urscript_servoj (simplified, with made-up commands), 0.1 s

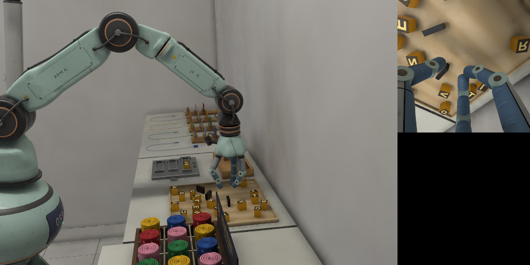R joints -2 44 80 1 48 -9, 572 24 858, 0 2 -100, 98 18 0, 20, tips 0 -37 146, 7 4 147, -8 4 147. Torso joints 268. Base. Camera 404 -1138 1326, 6 96 -25, 99 -8 -6
servoj([-0.0333, 0.7608, 1.4017, 0.0144, 0.8331, -0.1610])
rq_move(219)
set_thumb([0.000, -0.037, 0.146])
set_index([0.007, 0.004, 0.147])
set_middle([-0.008, 0.004, 0.147])
set_torso([0.268])
set_base([0.000, 0.000, 0.0000])

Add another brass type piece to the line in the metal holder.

servoj([0.0580, 0.8166, 1.2938, 0.0195, 0.8861, -0.2890])
rq_move(220)
set_index([0.006, 0.004, 0.147])
set_middle([-0.007, 0.004, 0.147])
